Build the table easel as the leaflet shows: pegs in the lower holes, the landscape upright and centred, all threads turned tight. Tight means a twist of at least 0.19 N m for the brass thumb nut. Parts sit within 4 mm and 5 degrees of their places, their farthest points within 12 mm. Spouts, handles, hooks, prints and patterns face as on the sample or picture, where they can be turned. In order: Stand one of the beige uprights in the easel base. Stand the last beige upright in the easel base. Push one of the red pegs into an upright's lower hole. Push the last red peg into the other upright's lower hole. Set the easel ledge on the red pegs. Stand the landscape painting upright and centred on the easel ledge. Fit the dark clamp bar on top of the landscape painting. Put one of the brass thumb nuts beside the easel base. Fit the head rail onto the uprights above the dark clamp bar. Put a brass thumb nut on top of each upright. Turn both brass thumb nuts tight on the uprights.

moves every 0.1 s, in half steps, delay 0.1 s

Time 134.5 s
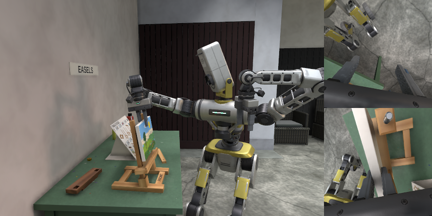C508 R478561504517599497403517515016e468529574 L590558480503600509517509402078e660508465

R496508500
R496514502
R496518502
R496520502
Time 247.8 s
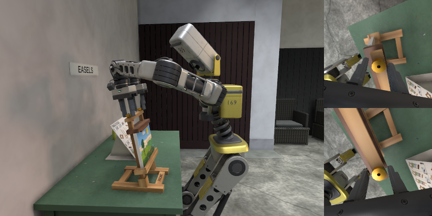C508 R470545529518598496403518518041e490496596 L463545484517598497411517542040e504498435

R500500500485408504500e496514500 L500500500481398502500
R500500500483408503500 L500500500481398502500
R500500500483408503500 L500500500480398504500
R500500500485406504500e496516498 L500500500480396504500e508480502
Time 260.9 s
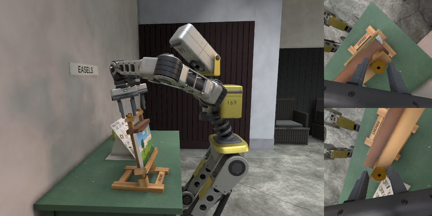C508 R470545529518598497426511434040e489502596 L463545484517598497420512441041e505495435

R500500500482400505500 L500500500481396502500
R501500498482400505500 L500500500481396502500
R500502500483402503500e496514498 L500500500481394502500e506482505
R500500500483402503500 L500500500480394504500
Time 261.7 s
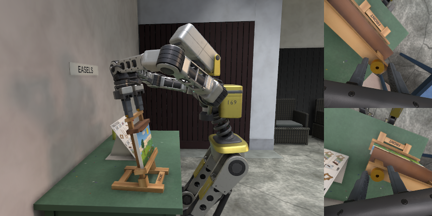C508 R470545529518598497560487421040e487508596 L463545484517598497561487422041e507487438

R500500500493462501500 L500500500493462501500
L500500500497490501500
hold
R500500500500500500495 L500500500500500500495
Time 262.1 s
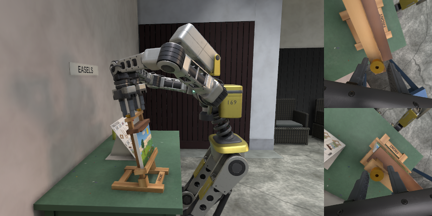C508 R470545529518598497573485433040e487509595 L463545484517598497574485434041e507486438

hold
R500500500500502500495 L500500500500502500495
hold
R500500500500500500495 L500500500500500500495
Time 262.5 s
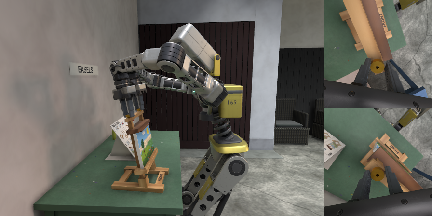C508 R470545529518598497572485433030e487509595 L463545484517598497573485434031e507486438

hold
R501500498500500500495 L500500500500500500495
hold
R502500501
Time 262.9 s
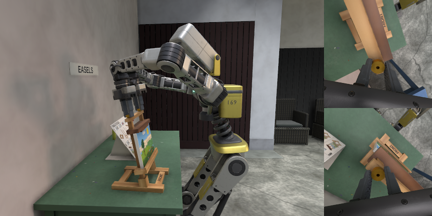C508 R470545529517598497573485433027e487509595 L463545484517598497573485434026e507486438

R501500503 L499500497
R500500504503514499500 L500500496503516499500
R501500503508542497500 L500500496507542499500e499506497
R501500503512562497500 L499500497510562498500
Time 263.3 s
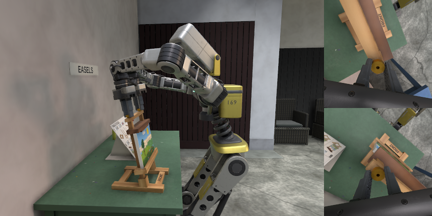C508 R471545529517598497562486423027e487509596 L463545484517598497563487423026e507487438

R501500503512568497500e503486504 L499500497512568499500
R499500502510554498500 L499500497510552498500
R501500503505526498500 L499500497504526500500
hold
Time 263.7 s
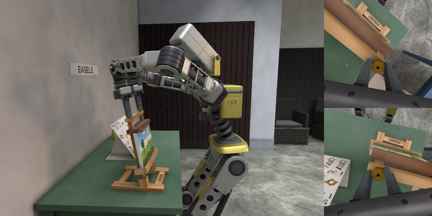C508 R471545529518598497530491405027e488507596 L463545484517598497531492405026e507489437

R501500503500502500500
hold
hold
R499500502508544497500 L499500497507544499500e498504499
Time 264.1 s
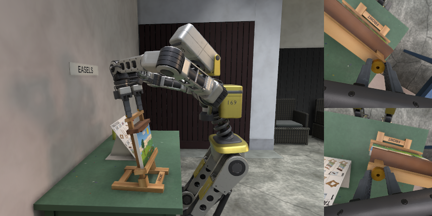C508 R471545529517598497530492405027e488507596 L463545484517598497530492405026e507489437

R499500502515590496500 L499500497514590498500
R499500502520606496500e505482504 L499500497517606497500
R499500502519600498500 L499500497517600497500
R499500502512564499500 L499500497510562498500
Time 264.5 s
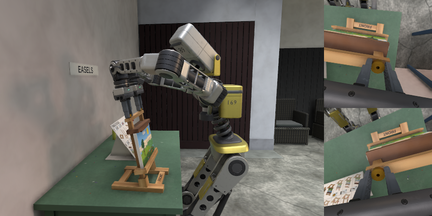C508 R471545529518598497461504408027e488503597 L463545484518598497461505408026e505493436

R500500504504524500500
L501500498499502502500
L501500498499500502500
R498500504 L499500497
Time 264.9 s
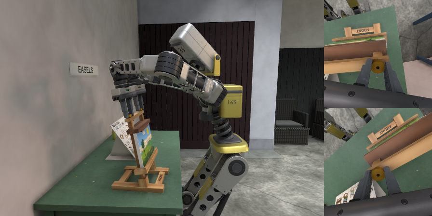C508 R471545529517598497452505412027e488503597 L463545484517598497452506412026e505493435

hold
R498500504503506499500 L499500497500504500500
R498500504507534499500 L499500497504532500500e502498501
R500500504512564499500e505484504 L499500497510562498505
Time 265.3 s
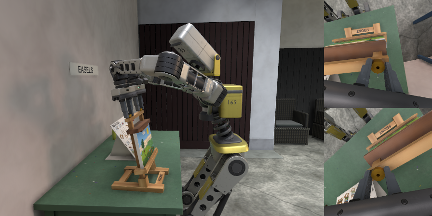C508 R471545529518598497443507418027e488503597 L463545484518598497443508418026e505493435

R500500504514578498500 L501500498512576499500
R500500504514576498500 L501500498512574499500
R500500504510550498500 L498500499507548499500
hold
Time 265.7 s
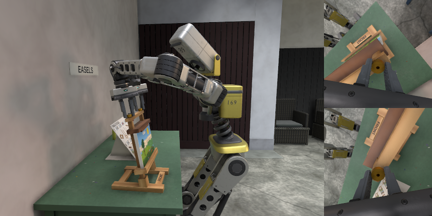C508 R471545529518598497412514454027e489500597 L463545483518598497412514454026e505496435

hold
R500500504
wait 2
R500500504504526500500e504488502 L498500499506536501500
R500500504509544500500 L498500499512568499500
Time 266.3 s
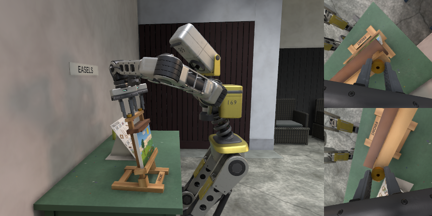C508 R471545529518598496411514457027e489500597 L463545483518598497410515459026e505496435

R500500504507534499500 L500500500509552500500
hold
hold
hold
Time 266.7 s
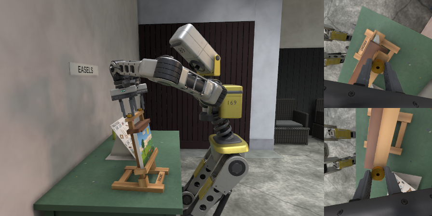C508 R470545529517598496404516475027e490499597 L463545483518598497402517487026e504498434

L498500499504524500500e499496502
L498500499507542499500
L498500499504530500500
L498500499502512501500
